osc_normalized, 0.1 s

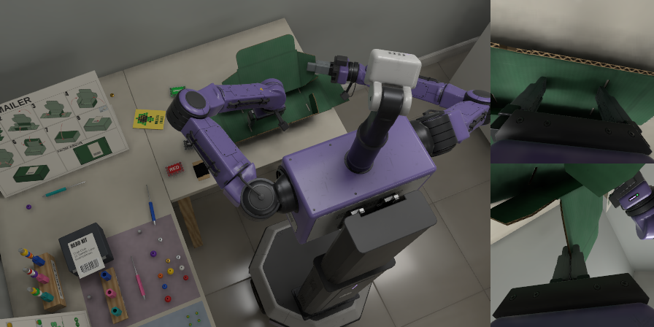R 518 -134 929, 55 84 -2, -76 51 41, 7. L 447 57 817, 17 0 -99, 0 100 0, 94. Base. Camera -304 433 2321, 37 -15 -91, -37 -93 0

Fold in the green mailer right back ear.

[0.075, -0.001, 0.021, 0.032, 0.080, 0.053, 1.00, 0.000, 0.000, 0.000, 0.000, 0.000, 0.000, -1.00, 0.000, 0.000, 0.000]
